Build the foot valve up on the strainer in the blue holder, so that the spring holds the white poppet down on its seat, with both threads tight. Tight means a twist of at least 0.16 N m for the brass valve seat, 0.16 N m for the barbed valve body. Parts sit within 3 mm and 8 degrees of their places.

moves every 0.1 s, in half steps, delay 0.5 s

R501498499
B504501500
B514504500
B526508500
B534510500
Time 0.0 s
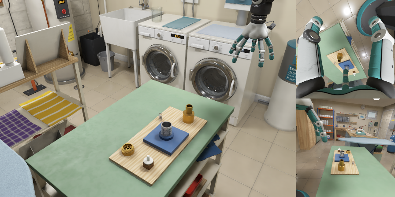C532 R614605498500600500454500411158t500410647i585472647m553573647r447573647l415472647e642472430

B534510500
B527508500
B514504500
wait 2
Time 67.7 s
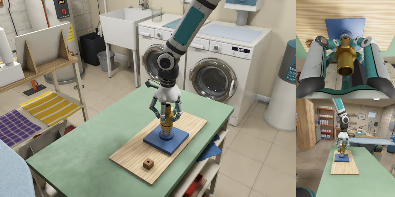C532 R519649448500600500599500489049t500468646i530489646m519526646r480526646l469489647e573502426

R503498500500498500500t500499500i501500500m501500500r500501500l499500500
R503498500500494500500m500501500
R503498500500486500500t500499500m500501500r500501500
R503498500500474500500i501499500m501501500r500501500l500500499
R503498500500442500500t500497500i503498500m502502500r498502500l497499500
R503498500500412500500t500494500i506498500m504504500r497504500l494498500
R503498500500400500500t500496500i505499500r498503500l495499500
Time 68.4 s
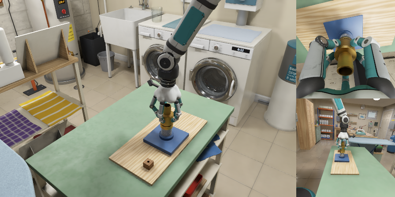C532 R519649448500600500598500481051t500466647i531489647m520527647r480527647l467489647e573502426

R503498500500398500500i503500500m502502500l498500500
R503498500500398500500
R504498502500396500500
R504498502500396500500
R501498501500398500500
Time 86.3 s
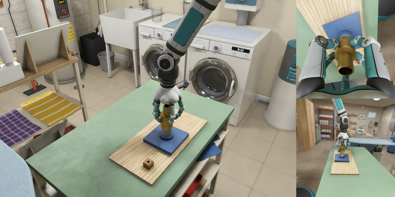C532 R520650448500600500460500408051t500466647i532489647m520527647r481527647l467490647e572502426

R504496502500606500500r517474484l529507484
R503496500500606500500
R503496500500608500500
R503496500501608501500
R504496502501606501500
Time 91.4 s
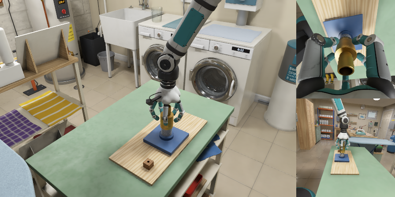C532 R520650448500600500519500598064t500460646i537487646m523532646r477532646l463488646e572502426

R504498502500442500500
R503498503500480500500
hold
hold
R503498500500502500500r500499500l502500500
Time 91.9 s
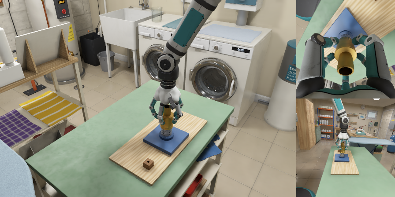C532 R520650447500600500425499566064t500460646i537487646m523532646r477532646l463488646e572502426

R503498500500504500500t500504500i497501500m498497500r502497500l505501500
R503498500500506500500i497501500
R503498500500510500500t500504501i497501501r503497501l505501500
R503498500500520500500t500504501i497501501m498497501r503497501l505501500
R503498500500530500500t500504500i497501500m498497500r503496500l505502500
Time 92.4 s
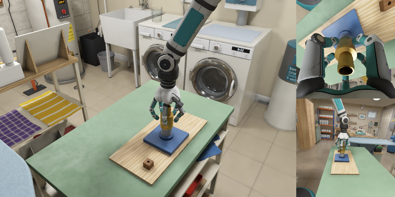C532 R520650448500600500415500552064t500460646i537487646m523532646r477532646l463488646e572502426

R503498500500538500500t500505500i495502500m497496500r503495500l499500500
R501498501500546500500t500501500i495502500m499500500r501499500l499500500
R501498501499548501500t500505498i494503498m495494497r504494497l509502497
R503500500499548501500t500514494i483507492m488485492r511484491l521506491
R503498500500550500500t500521490i474510486m483477486r516475485l531508484
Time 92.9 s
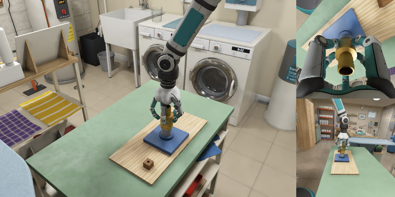C532 R520650448500600500422500562054t500466647i534489647m521529647r480528647l468490647e572502426

R503498500500550500500t500522489i473511484m481478485r514473484l533506482
R501498501500550500500i474513485m479479486r511471485l532503484
R501496501501550501500t500521490i475517485m475482486r507469485l532499484
R501496501501540501500i477521485m472485486r503468485l533494484
R504498502500486500500i480524486m470488486r501465485l533491484
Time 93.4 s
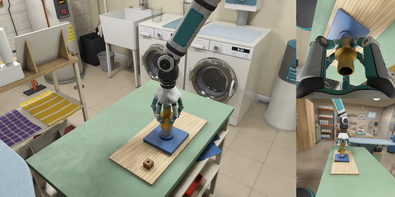C532 R520650448500600500455500589049t500468646i530488646m521525646r484528646l469493647e572502426

R504498502i482527487m469490487r500464485l535488484
hold
Ri482525486m472488486l536495482
hold
R503498500500500500500
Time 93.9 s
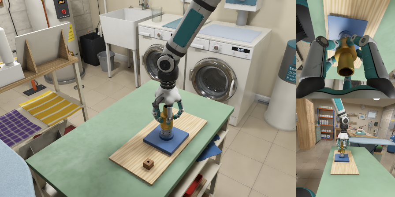C532 R520650447500600500489500599048t500468646i525481645m526519645r491531645l468500646e572503426

Ri483524487m471489487r509467483l536496482
R504498502
hold
Rt500515494i485512492m482488491r508476489l528498489
R507498502499508501500t500504498i496504498m494497498r502492497l508500497
R508498503497510500500t500499500i500499500m500501500r501500500l500501500
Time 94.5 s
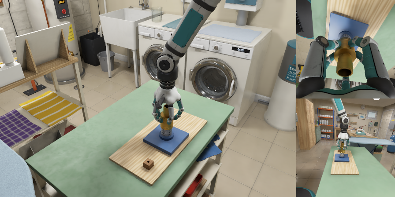C532 R519650447500600501474499597048t500469646i527487645m521522645r481528647l467491647e572503426

R508498503497506500500i501500500m500501500r499500500
Rm499501500r499500500l500499500
R507498502500500500500t500500499i500502500m499501500r499500500l499499500
R506496500t500497500i502501500m500503500r498503500l497498500
R504486502t500493500i508501500m501508500r496505500l494497500
R504472502t500489500i513500499m503512499r495507499l492496499
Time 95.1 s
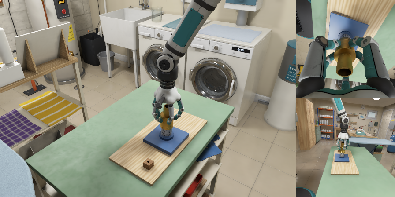C532 R519650447500600500475500597050t500467646i528487645m522522646r480528647l466491647e572503426

R504450502t500489500i515499500m505513500r494508499l491496499
R503428500t500489500i513497500m506511500r493509499l490496499
R503408500500502500500t500489500i511496501m506509501r493509500l489496500
R506396500t500490500i510496501m506508500r493509500l490496500
R510396499
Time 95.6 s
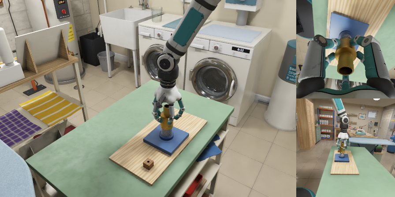C532 R520650447500600500476500597056t500464646i531486646m524526646r478530647l464490648e573502426

R511402497500502500500i504499500l496499500
R513418496m501502500
R513438496
R511460497499500499500
R508476500
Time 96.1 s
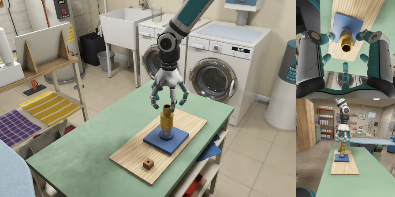C532 R520629448500600500477500597092t500445646i551483647m531543647r468543647l449483647e583489422

R506488500
hold
hold
hold
hold
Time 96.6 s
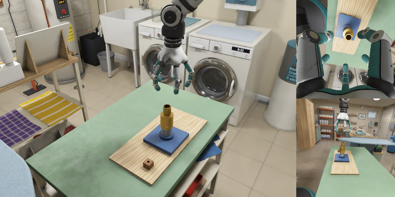C532 R523609446500600500477500597099t500442646i555482647m534547646r466547646l445482647e594479417

hold
hold
hold
hold
hold
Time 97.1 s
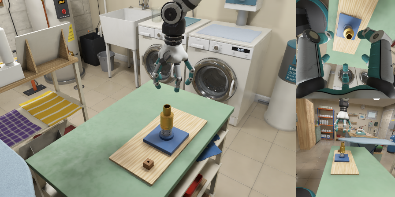C532 R523608446500600500477500597100t500442646i555482647m534547646r466547646l445482647e595479417

hold
hold
hold
hold
hold
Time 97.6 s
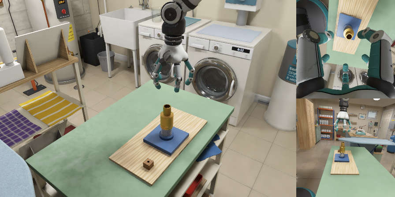C532 R523608446500600500477500597100t500442646i555482647m534547646r466547646l445482647e595479417

done
